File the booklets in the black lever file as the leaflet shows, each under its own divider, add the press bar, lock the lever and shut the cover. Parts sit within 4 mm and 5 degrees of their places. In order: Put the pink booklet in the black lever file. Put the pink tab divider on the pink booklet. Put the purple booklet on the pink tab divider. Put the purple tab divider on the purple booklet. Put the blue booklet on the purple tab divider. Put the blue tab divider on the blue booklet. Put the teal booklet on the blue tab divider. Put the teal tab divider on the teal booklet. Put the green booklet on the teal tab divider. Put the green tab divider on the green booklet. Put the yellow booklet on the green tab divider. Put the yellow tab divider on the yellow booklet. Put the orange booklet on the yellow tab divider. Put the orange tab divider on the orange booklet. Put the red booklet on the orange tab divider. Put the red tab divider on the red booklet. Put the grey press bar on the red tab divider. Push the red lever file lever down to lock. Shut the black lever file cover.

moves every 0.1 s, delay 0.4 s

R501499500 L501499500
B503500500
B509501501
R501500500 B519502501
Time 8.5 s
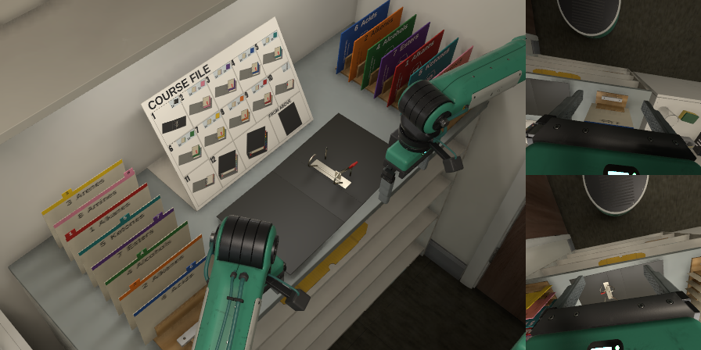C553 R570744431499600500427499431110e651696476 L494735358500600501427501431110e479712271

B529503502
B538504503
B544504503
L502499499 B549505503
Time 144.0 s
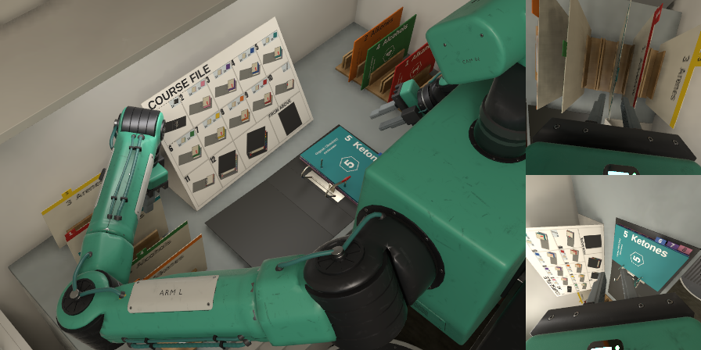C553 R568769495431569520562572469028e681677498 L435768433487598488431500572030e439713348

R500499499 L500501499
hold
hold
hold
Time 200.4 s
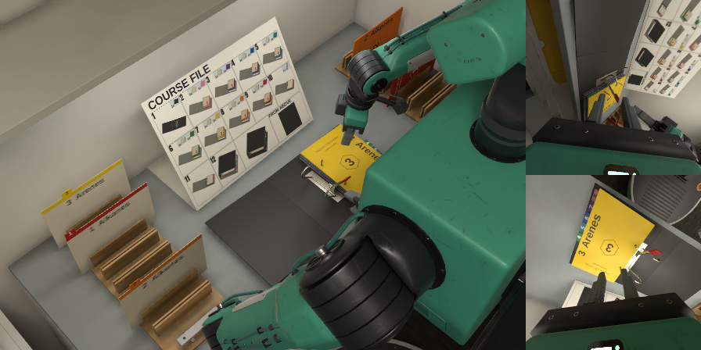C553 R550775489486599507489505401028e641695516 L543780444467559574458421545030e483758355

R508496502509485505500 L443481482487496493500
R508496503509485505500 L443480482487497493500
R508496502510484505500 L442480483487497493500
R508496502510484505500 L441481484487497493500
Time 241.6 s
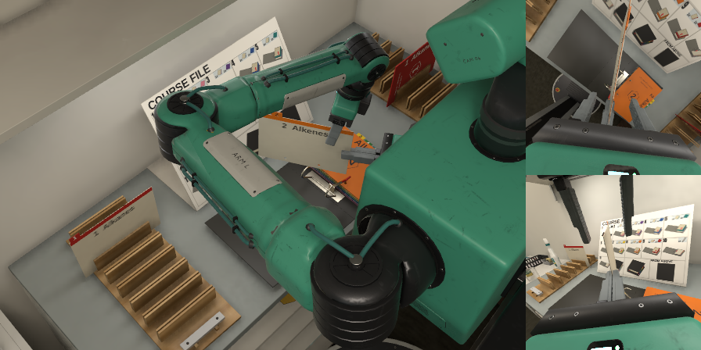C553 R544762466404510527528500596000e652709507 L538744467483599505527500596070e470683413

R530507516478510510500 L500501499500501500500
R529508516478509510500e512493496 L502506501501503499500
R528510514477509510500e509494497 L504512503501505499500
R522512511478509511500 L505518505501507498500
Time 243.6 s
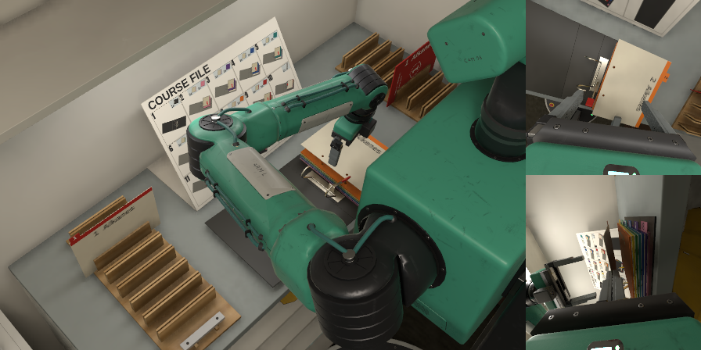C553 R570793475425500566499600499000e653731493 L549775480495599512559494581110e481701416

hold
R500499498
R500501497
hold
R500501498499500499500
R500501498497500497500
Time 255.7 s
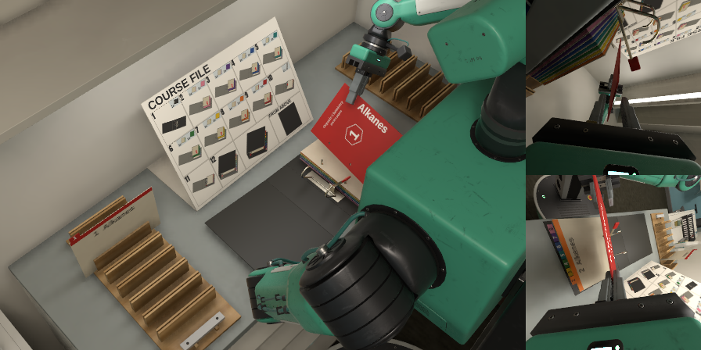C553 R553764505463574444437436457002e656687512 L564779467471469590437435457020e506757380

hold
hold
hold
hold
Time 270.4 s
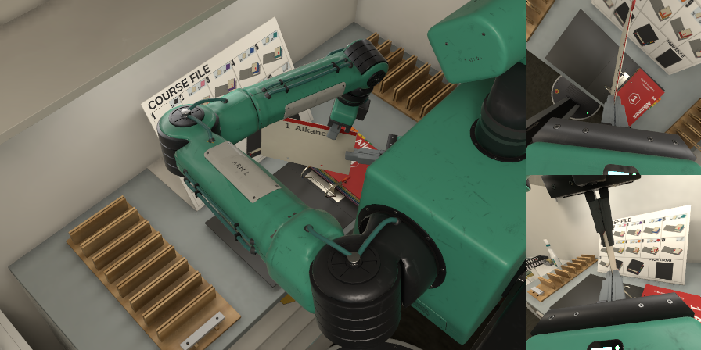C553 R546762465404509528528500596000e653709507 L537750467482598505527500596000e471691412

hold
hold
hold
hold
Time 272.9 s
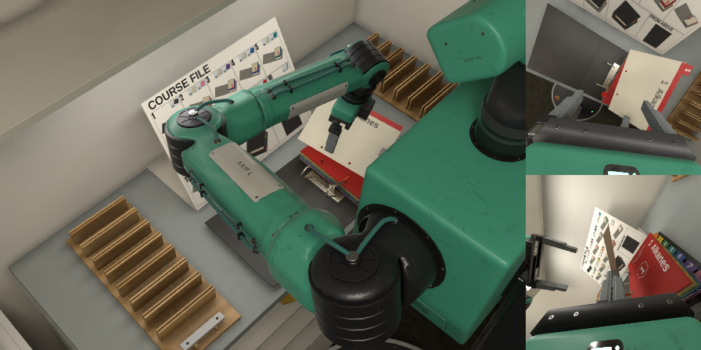C553 R570779478418501557528588538000e659719499 L544757474491599510552495586110e475696414

R498515494487502511500 L506518504
R498511495491501508500 L504513502
L502507501
R499501498499500501500
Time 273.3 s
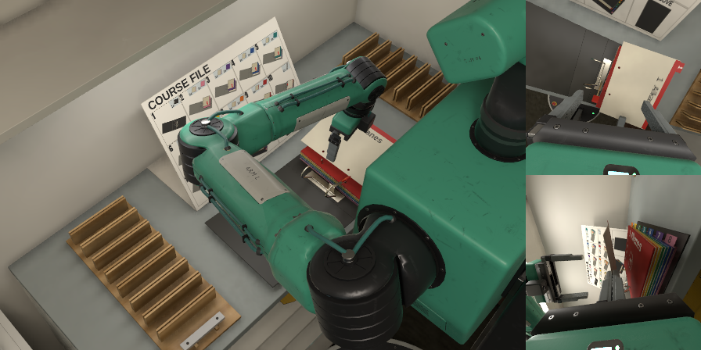C553 R570789476424500565509599510000e654728495 L547770479495599512558494581110e480703415

hold
L500498498
hold
hold
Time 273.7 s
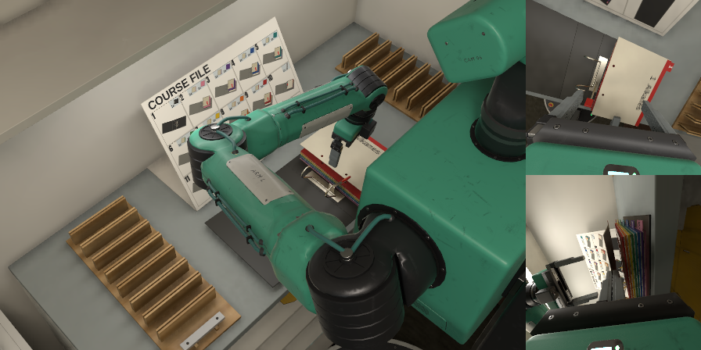C553 R570793475425500566499600499000e653731493 L549775480495599512559493581110e482705415

hold
L500498498
hold
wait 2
R501500497
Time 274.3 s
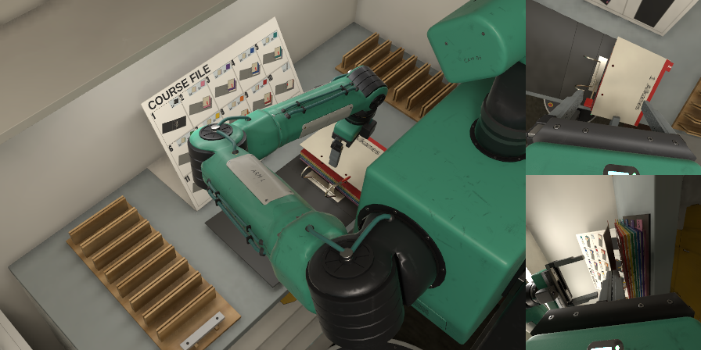C553 R570793475425500566499600499000e653731493 L549775480495599512559493581110e482705415

R501501495
R501501496499500499500
R500501498497500497500
R500500499496500496500
R500499498496500496500
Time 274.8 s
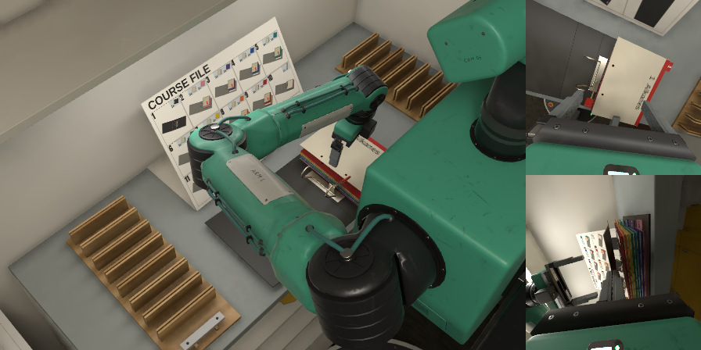C553 R570793474425500566499600499000e653731493 L549775480495599512559493581110e481705415

R500499498497500497500
hold
hold
R500499499500500500514
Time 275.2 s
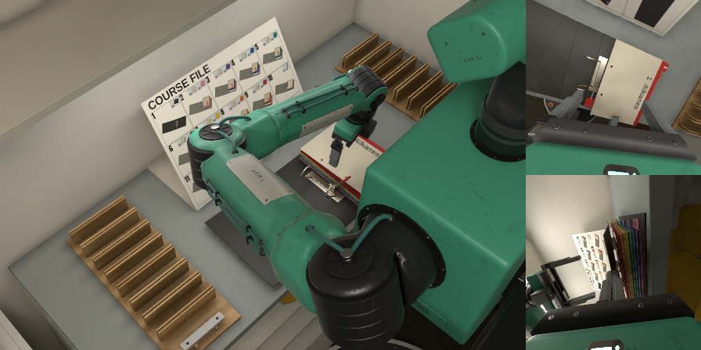C553 R570794474425506566503600495000e654730493 L549775480495599512559493581110e481705415

R500499499500500500507
hold
hold
hold
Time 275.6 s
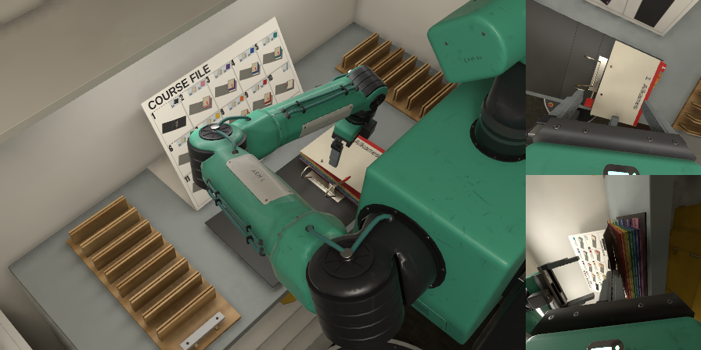C553 R570794474425509566505600493000e654729494 L549775480495599512559493581110e481705415

hold
R502499497 L498499497500499500460
R510498491 L490499486500495500460
R518496483500500500505e506501497 L480498473500491499460e476499485
R522491479e508499497 L470498461499486499460
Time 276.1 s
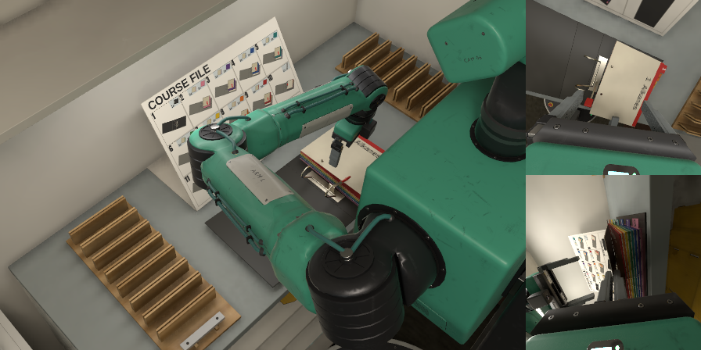C553 R570794474425509566505600493004e654729494 L549775480495599512559493581110e481705415

R520487479500501499495e509498497 L464498453499483498470
R505486483497501497500 L461499449499481498500
R486488488494501493500 L461499449499481498500
R470485489491502489500 L461499449498480498500
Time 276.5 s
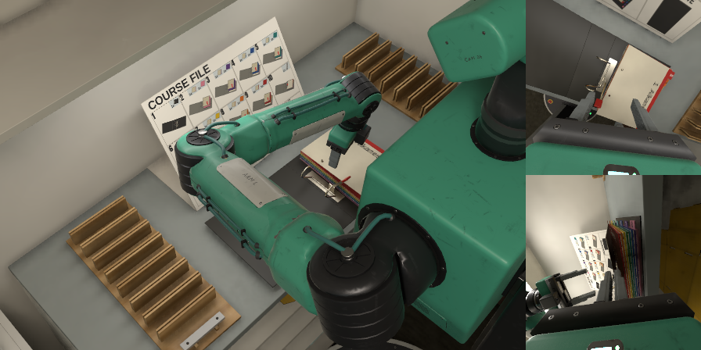C553 R575793469425509566505600492008e656729493 L543774473495599511551493586058e476705411

R463482487489503486500 L461499450498481498500
R462481485488503485500e477508505 L462499450499481499500
R464481485488503486500e471510505 L461499449499481499500
R473485487490502489500 L462501449498481498500
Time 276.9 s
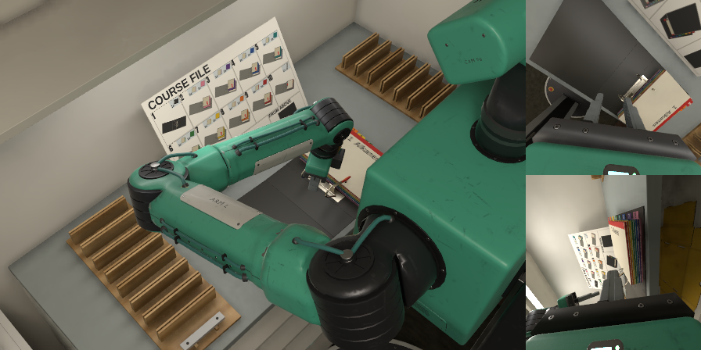C553 R572787463428522566515598484000e656729493 L525774450495600508522493597038e454707390

R481490491493501493500 L462503449498481498500
R490494495497501496500 L463506449499481499500
L463509451499481499500
L463513451498481499500e489493435
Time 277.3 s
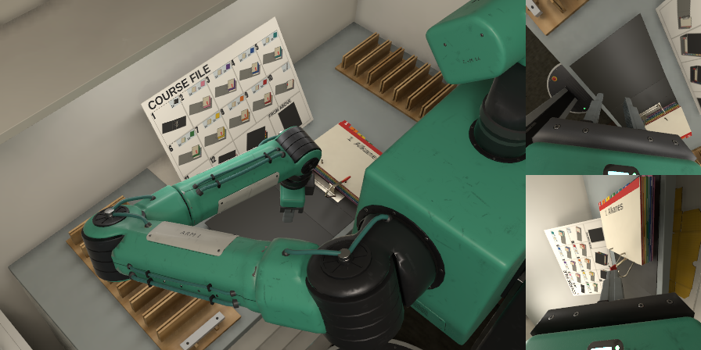C553 R558780457438546563532589467000e647733494 L508774429496600506494494600038e441707367

L463515451498482498500e493490435
L464517452499482498500e499491435
L465518453499482499500e503491437
L466517454499482499500e506487443
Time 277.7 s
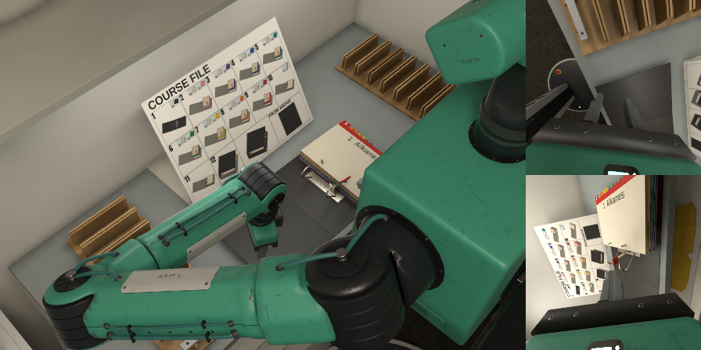C553 R555778456440550562535586464000e644734494 L492778409496600503467496594038e434705339

L467517457499483499500
L473514464499486499500
L481509474499491499500
L490504487500495500500
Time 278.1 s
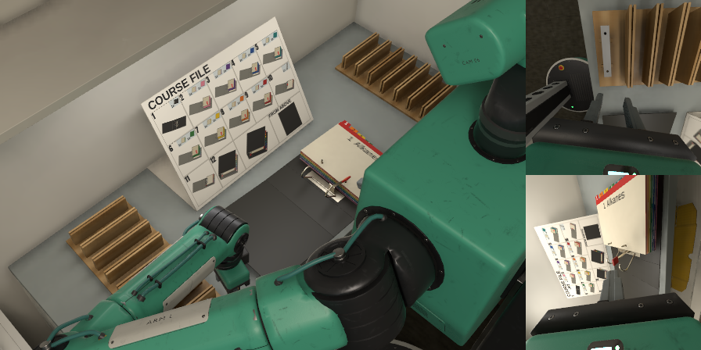C553 R555778456440550562535587464000e644734494 L477785389499600501443498582038e435701313

L497501496
hold
hold
hold
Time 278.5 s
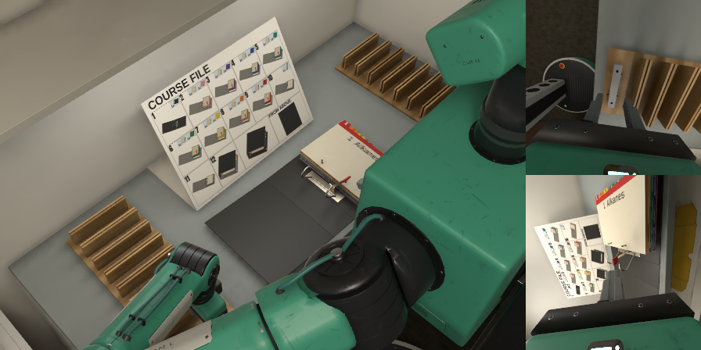C553 R555778456440550562535587464000e644734494 L468790378500600500432500573038e438697299

hold
R502500500 L502500501
hold
hold
hold
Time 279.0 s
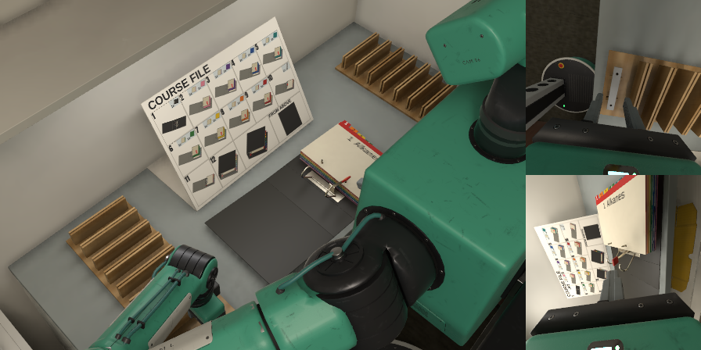C553 R555778456440550562535587464000e644734494 L468790378500600500431500573038e438697299

L500512500
L500526500
L501531500
L501525500500500500462
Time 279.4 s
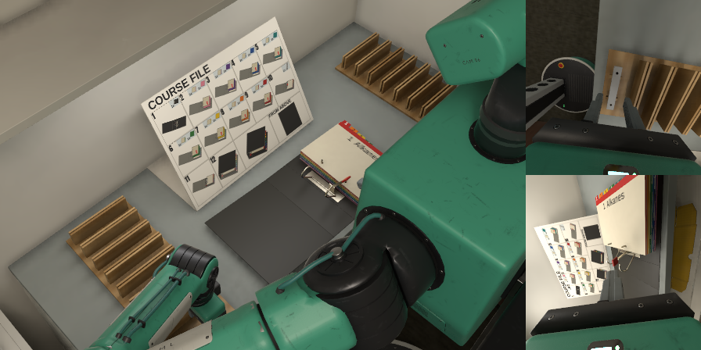C553 R555779457440550562535587464000e644734494 L468790378499600500431500573038e438697300

L501514499
L501505499
L501501499500500500500
hold
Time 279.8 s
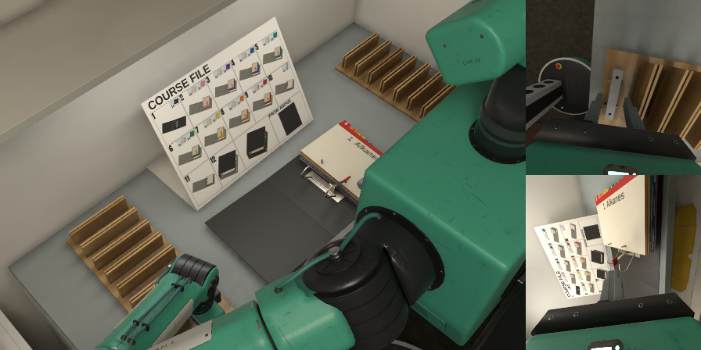C553 R555779457440550562535587464000e644734494 L468801378500600500431500573030e438702303

hold
hold
hold
L501498499
L501484499
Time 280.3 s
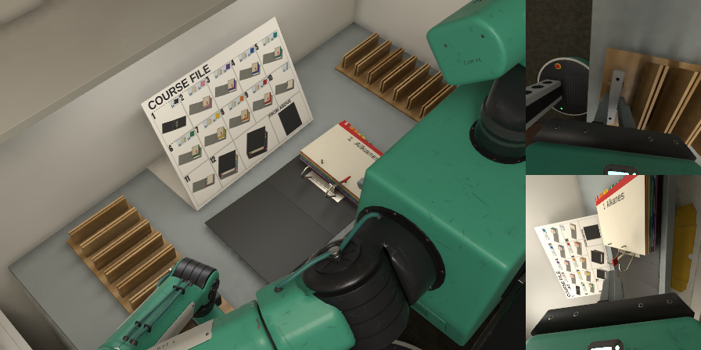C553 R555779456440550562535587464000e644734494 L468802378500600500431500573017e438703303

L502468502500501500500
L511460513500506500500e493487508
L521460527500512500500
L530470540500517500500
L535482548499520500500
L538488552500522500500
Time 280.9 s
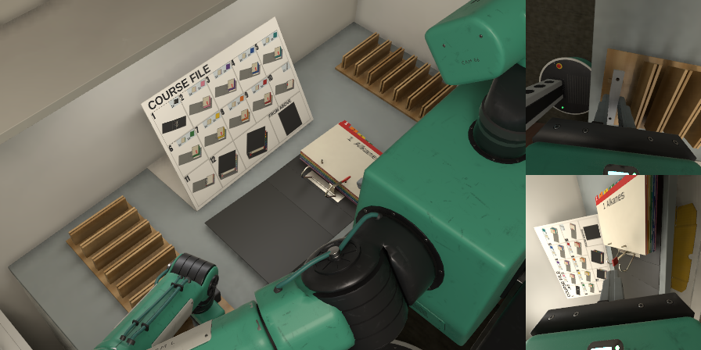C553 R555779456440550562535587464000e644734494 L468794379500600500432500574017e437699303

L538489551500522500500e498510570
L538489550501522500500e503507571
L539490550501522500500e508506571
L539491550500522500500
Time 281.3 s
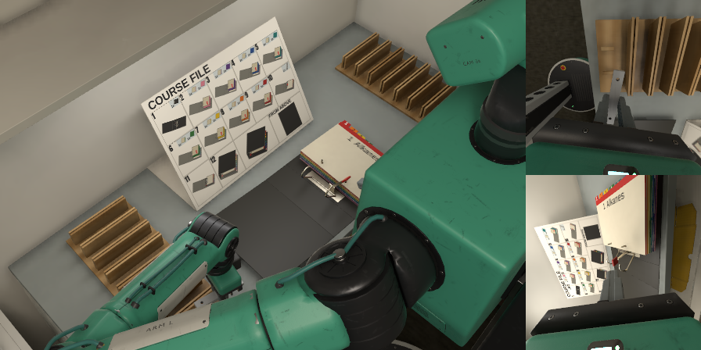C553 R555779457440550562535587464000e644734494 L481783396500600499453500588017e434703325

L538492550500521500500
L538495551501521500500
L538497550501521500500
L538498549501522500500
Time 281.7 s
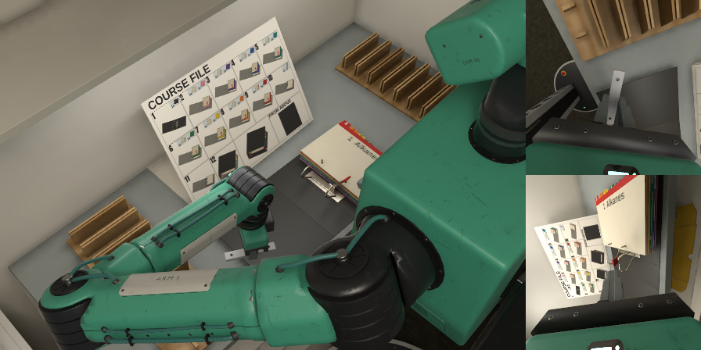C553 R555779457440550562535587464000e644734494 L497779418500600500484500599017e437706355

L539498550501522500500
L539499550500521500500
L538499551500521500500e540495551
L538500550501521500500e542493547
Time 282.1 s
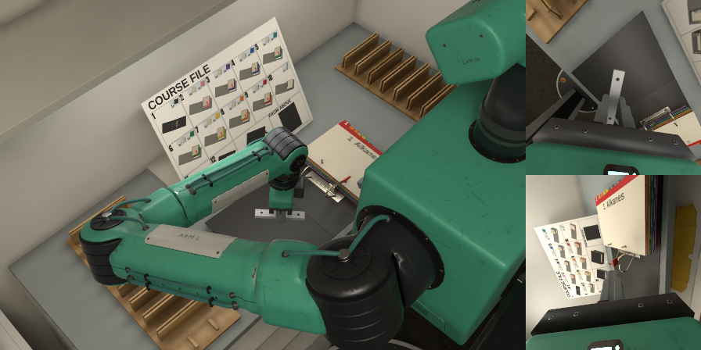C553 R556779457440550562535587464000e644734494 L511778437500600500511500599017e445707375

L537500550501521500500e545496542
L536502548501521499500e547499537
L534506544501519499500
L521517528501513500500
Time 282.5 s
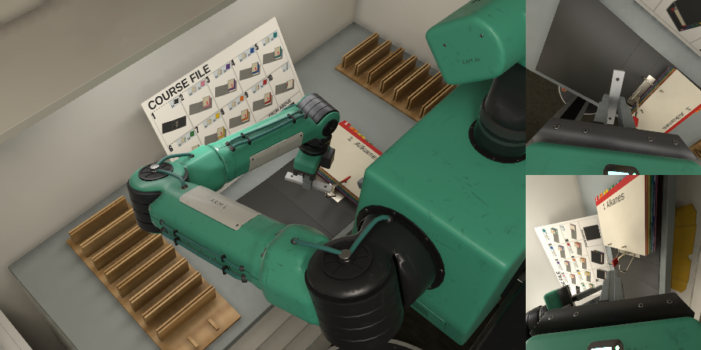C553 R556779457440550562535587464000e644734494 L528778459500600499542501591017e461706398

L508528511501507500500
L498532500
L495528496501501500500
L496517496
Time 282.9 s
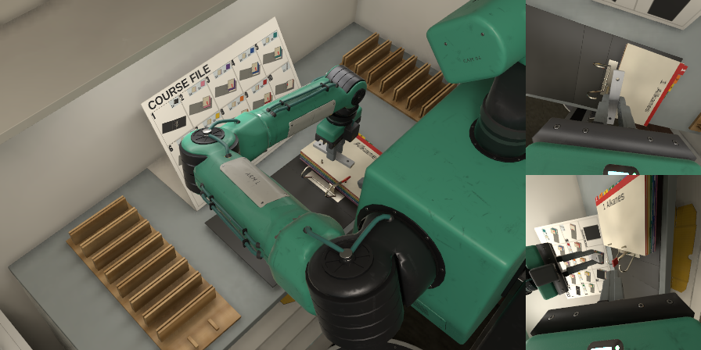C553 R556779457440550562535587464000e644734494 L545780481500600499569501573017e484706416

hold
hold
hold
hold
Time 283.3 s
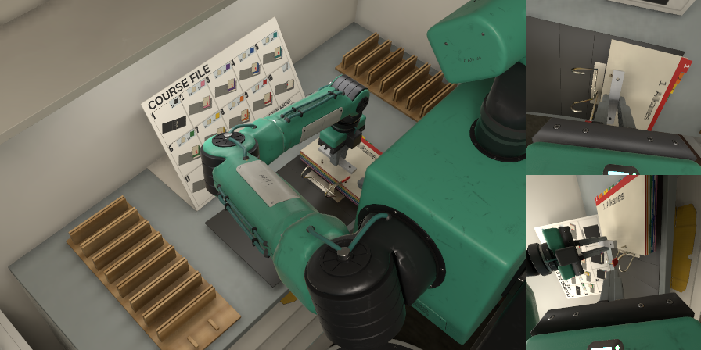C553 R555779457440550562535587464000e644734494 L545792482500600499572500569017e487712414

hold
L499499498
L499499497
hold
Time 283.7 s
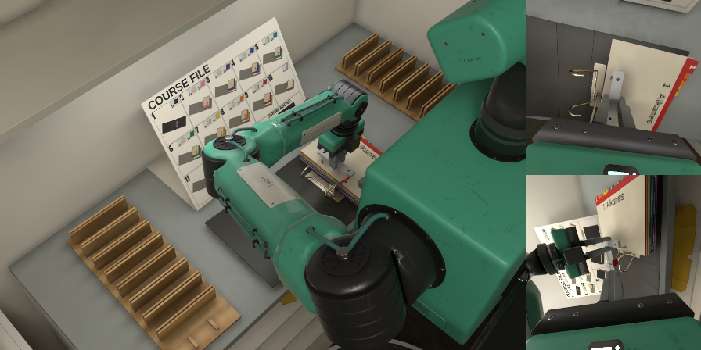C553 R556779457440550562535587464000e644734494 L545793482500600500572500569017e487712414

hold
hold
L498500494500501500500
L497501491
L497502492500501500500
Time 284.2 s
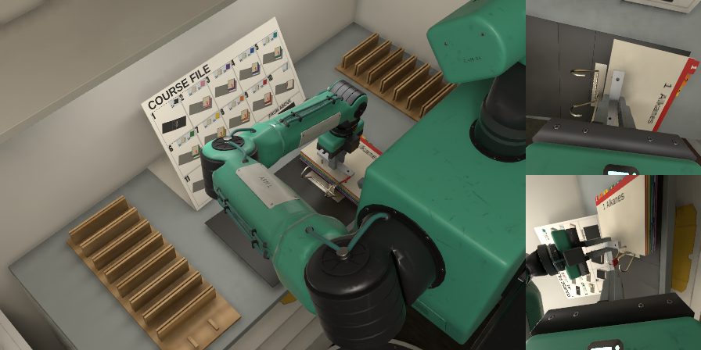C553 R556779457440550562535587464000e644734494 L544793481500600500572500569017e486712414

L499503496
L500505498
L501506499
L500504499500500501500
hold
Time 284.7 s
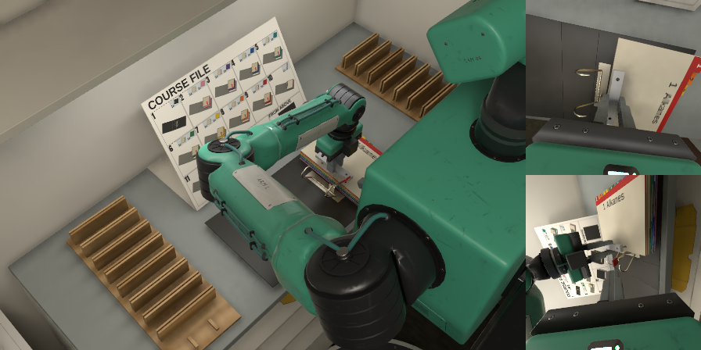C553 R556779457440550562535587464000e644734494 L543794479500600500573500568017e485713413

hold
L500502499
L500504499
L500504499
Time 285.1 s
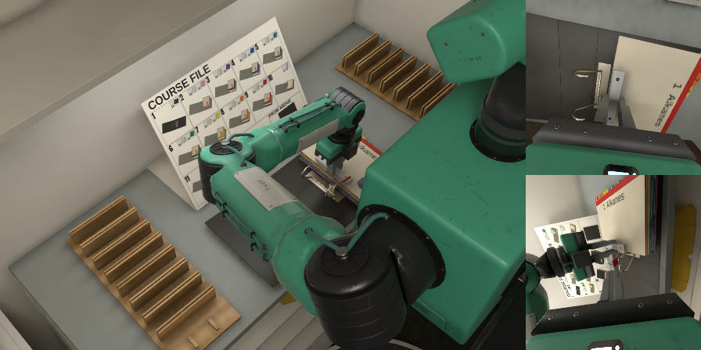C553 R556779457440550562535587464000e644734494 L543796479499600499573501568017e486714413

L500501498500500500515
L500499498500500499509
hold
L500499499
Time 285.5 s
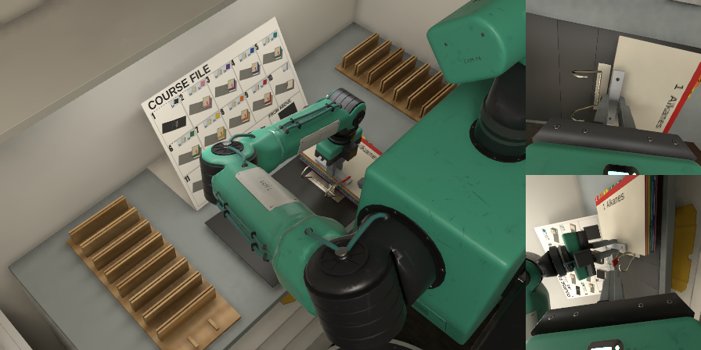C553 R556779457440550562535587464000e644734494 L543797479499600499573501568017e486714413

hold
hold
L501496499
L500482499
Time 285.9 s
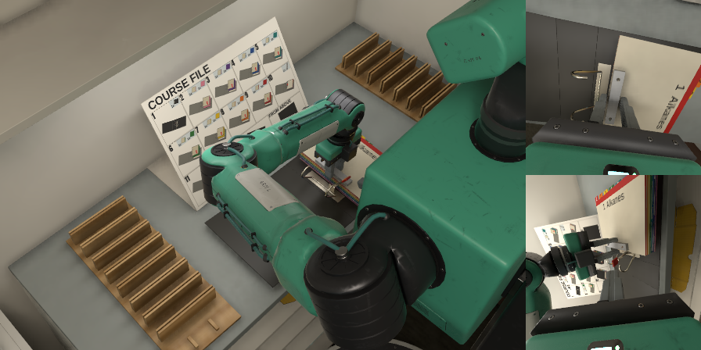C553 R556779457440550562535587464000e644734494 L543798479500600499573501568026e486715413

L499467496501499500494e488481503
L493462486506495500500
R498500500 L486468475512491498500
R487500508 L479480464517487497500
R476500517 L475491457520485496500
